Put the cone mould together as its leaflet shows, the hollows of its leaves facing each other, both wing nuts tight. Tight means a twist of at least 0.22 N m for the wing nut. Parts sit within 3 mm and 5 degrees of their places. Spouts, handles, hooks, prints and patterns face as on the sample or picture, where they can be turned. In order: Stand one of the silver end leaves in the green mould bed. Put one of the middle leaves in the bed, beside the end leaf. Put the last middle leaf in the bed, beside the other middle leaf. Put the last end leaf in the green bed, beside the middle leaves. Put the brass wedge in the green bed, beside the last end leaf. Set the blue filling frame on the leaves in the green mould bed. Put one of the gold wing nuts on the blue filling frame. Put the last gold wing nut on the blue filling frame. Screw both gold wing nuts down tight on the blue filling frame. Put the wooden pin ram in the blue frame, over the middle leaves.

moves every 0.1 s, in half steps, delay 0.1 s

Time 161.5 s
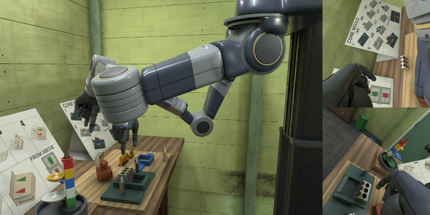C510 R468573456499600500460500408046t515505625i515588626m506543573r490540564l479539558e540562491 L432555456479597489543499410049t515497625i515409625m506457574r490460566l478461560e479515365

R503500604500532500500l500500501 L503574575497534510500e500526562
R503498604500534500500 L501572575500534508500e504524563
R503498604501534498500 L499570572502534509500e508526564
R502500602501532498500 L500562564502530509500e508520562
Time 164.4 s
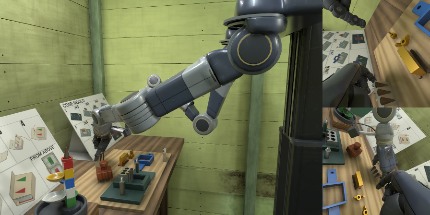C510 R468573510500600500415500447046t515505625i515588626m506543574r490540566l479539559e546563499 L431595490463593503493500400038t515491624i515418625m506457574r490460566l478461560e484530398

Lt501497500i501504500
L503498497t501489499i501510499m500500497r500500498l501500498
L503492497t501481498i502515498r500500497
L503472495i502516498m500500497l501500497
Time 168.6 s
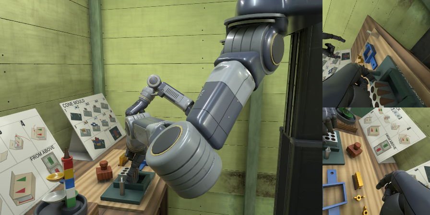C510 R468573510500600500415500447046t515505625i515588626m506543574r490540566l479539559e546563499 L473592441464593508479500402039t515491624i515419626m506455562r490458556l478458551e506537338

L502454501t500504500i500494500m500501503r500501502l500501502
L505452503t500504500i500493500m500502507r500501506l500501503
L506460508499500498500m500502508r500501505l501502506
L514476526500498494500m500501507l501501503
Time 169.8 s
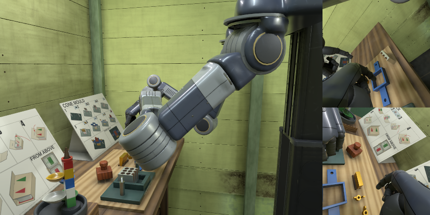C510 R468573510500600500415500447046t515505625i515588626m506543574r490540566l479539559e546563499 L487581472482598501490500401048t515497624i515410626m506457574r490460565l478460558e490539369

L545500595500490484500l501501501e493496595
L541510587500490485500e502498587
L536518576501492488500e510500573
L525528552503494490500e512504549
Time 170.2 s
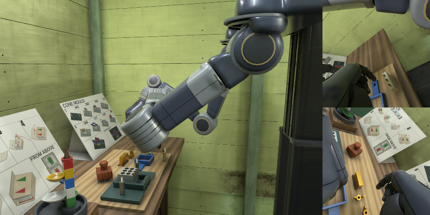C510 R468573510500600500415500447046t515505625i515588626m506543574r490540566l479539559e546563499 L496582493495600499498499400048t515497624i515410626m506457574r490460566l479461560e489538390

L515530529
L508520510
L502506501502500501500
hold
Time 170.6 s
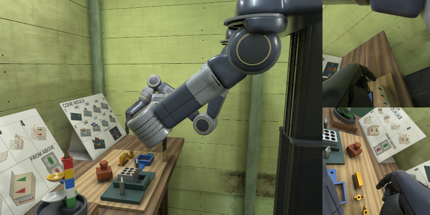C510 R468573511500600500415500447046t515505625i515588626m506543574r490540566l479539559e546563499 L500588501500600500501500400048t515497624i515410626m506457574r490460566l479461560e491539398

hold
L503506497500500500500
L503514497t500496500i500503500
L503520497i500504500
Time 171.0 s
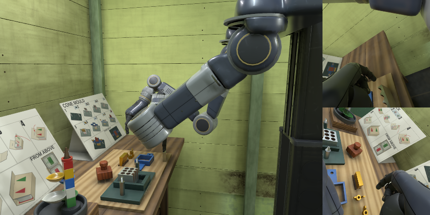C510 R468573510500600500415500447046t515505625i515588626m506543574r490540566l479539559e546563499 L500589501500600500501500400048t515497624i515410626m506457574r490460566l479461560e491540398

L502522499t500496500
L501520498t500496500i500504500
L501516498t500496500i500504500
L502510499t500496500i500504500
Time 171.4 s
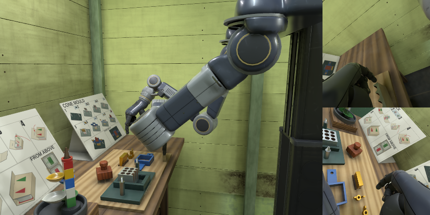C510 R468573510500600500415500447046t515505625i515588626m506543574r490540566l479539559e546563499 L500593501500600500500500400042t515493624i515414626m506457574r490460566l479461560e492542398

L502506499t500496500i500504500
Lt500496500i500505500
Lt501500500i500501500
L501496496t501494500i501507500m500500499r500500499l500500499
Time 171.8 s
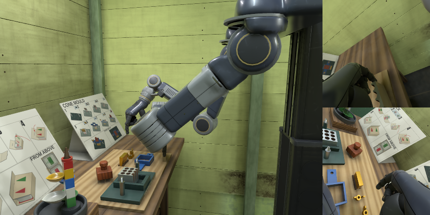C510 R468573510500600500415500447046t515505625i515588626m506543574r490540566l479539559e546563499 L500595501500600500501500400037t515490624i515418626m506457574r490460566l479461560e493542398

R501500496500498500500 L501490496t501487499i501513499m500500497r500500497l500500497
R494508484500486500500 L499472496t500482498i501517498l501500497
R485518469500470500500 L498448491m500500497r500500497
R475530454500452500500 L493430471500502500500t501481498i502518497m500500497r500500497l501499497
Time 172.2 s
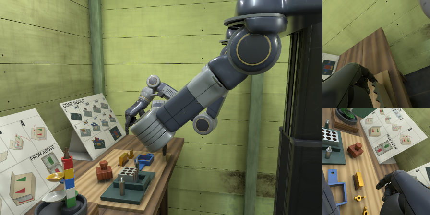C510 R467574509500600500418500443046t515505625i515588626m506543574r490540566l479539559e546563499 L500593501500600500501500400035t515489624i515420626m506457572r490460564l479461557e492542397

R466538441500438500500 L484422450500506500500i502519497m500500497e474476458
R463542436500434500500 L474438427500508500500m500500497r500500497e478482436
R465542437500436500500 L468462409500510500500i501518497m500500497r500500497l500500498e490496419
R474532450500448500500 L466482400500510500500e503504410
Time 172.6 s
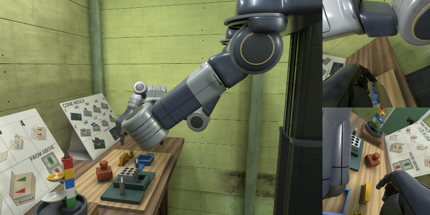C510 R460583498500600500450500414046t515505625i515588626m506543574r490540566l479539559e538559502 L497578491500600500497500400035t515489625i515420626m506457568r490460561l479460555e488538388

R483522464499462502500 L466494400498510499500m500500497r500499497l500500498e512506408
R493510481499480502500 L466500400499512498500e519506412
R500502494 L466500400499512498500e525504414
L465500400500512500500m500499498r499499499l500499499e528500418
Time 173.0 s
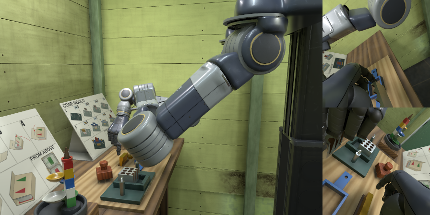C510 R456588490500600500478500402046t515505625i515588626m506543574r490540566l479539559e530554502 L489576469500600500489500401035t515489625i515420625m506457565r490459557l479460552e491539368

L466502402500512500500e530498425
L468504409498510499500e531498438
L472508420498508499500t500480497m500499500r500498499l500499499e530498450
L482512443498506499500e521498466
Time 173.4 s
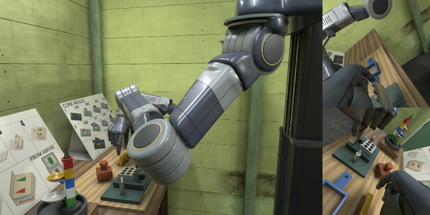C510 R456588490500600500478500403046t515505625i515588626m506543574r490540566l479539559e530554502 L481576448500600501481501402036t515489625i515420625m506456563r490459557l478459551e498540351

L490512466498504499500
L496506484
hold
hold
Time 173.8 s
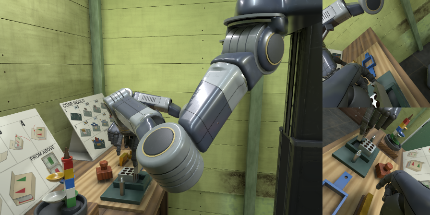C510 R456588490500600500478500403046t515505625i515588626m506543574r490540566l479539559e530554502 L478579439500600500478500402036t514488624i515420625m506455563r490457556l478458551e502540346

hold
hold
L502500501
R502498501 L501500502
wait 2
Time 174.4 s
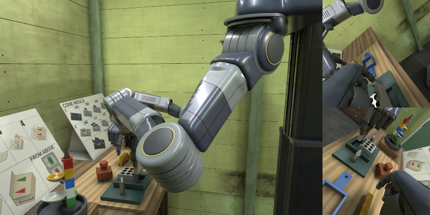C510 R456588490500600500477500403046t515505625i515588626m506543574r490540566l479539559e530554502 L478579439500600500478500402036t514488624i515420625m506455563r490457556l478458551e502540346

hold
R504508501 L504504499t502470494i503529493r500500501l500500501
R504516501t500503500i500496500 L505510497500502500500t504456487i506542486
R504522501t500504500 L503516497t504455486i506543485
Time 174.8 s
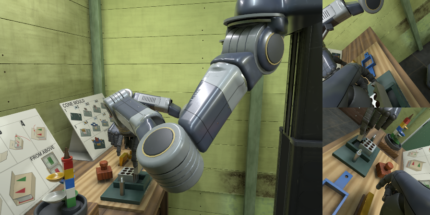C510 R456590490500600500477500403046t515505625i515588626m506543574r490540566l479539559e531554502 L478580439500600500478500403035t514488624i514420625m506455563r490457556l478458551e502540346

R502524501t500504500i500496500 L502522499t504454485i508544484r500500499
R502520499t500504500i500495500 L502526501
R502514499t500503500 L502526501l501500499
R502510501t500503500i500495500 L500526500
